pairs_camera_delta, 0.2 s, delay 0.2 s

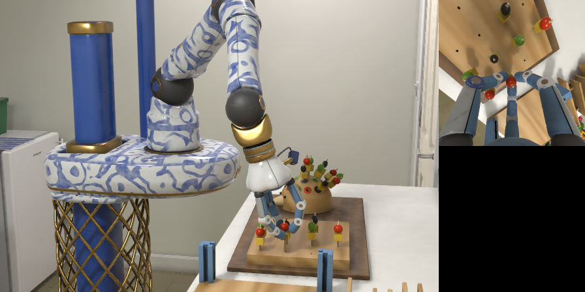R 128 161 1295, 32 93 18, 28 9 -96, 14, tips 0 -16 146, 12 7 146, -13 8 147. Base. Camera 503, -1 -98 -20

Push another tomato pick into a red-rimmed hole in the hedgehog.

position x=+1 y=-25 z=-5 grip=-14 thumb thumb_x=+0 thumb_y=+5 thumb_z=-2 index index_x=-5 index_y=-3 index_z=-3 middle middle_x=+7 middle_y=-5 middle_z=-3 | base forward=+0 left=+0 turn_left=+0.0
